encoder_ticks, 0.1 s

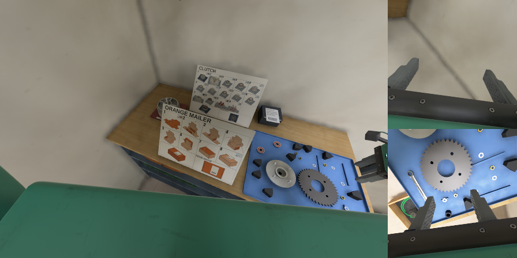R joints 90 107 -97 118 -93 84 -49, 336 -592 203, 0 0 -100, 86 -50 0, 60. L joints 155 11 -112 101 94 -111 57, 503 99 677, 61 67 -42, -18 64 75, 110. Torso joints 776. Base. Head 5 53. Camera 127 4 678, 59 5 -80, 9 -100 0
3070,3271,946,3390,985,3000,1489,60,3813,2169,774,3200,3121,787,2696,110,776,0,0,2048,2105,2655

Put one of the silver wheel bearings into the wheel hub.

3070,3271,945,3389,986,3000,1489,60,3813,2169,774,3199,3121,787,2696,110,776,2,5,2053,2105,2655
